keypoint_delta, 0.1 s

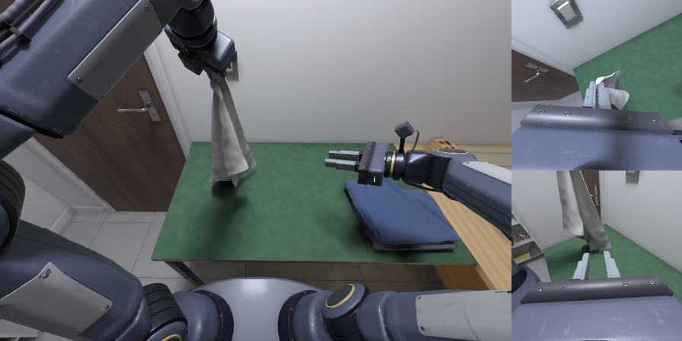R 205 360 356, -80 35 48, 52 0 86, 26. L -93 177 440, 0 78 62, 85 33 -41, 3. Base. Head 0 49. Camera 1461, 0 75 66, 100 0 0

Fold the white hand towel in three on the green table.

R503505497496485502496485502 L520471480497489514505491510 B500500500
